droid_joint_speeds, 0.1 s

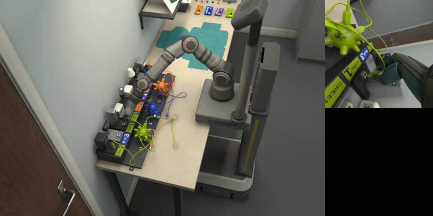R joints 4 41 43 94 30 9 -104, 531 343 134, 49 13 -86, 3 99 17, 1, tips 12 31 104, 13 51 106, 6 38 53. Torso joints 573. Base. Camera -46 1292 1491, 22 -60 -77, -96 -27 -7

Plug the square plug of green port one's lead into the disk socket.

[0.00, 0.00, 0.00, 0.00, 0.00, 0.00, 0.00, 1.00, 0.000, 0.000, 0.000, 0.000, 0.000, 0.000, 0.000, 0.000, 0.000, 0.000, 0.000, 0.000, 0.00]
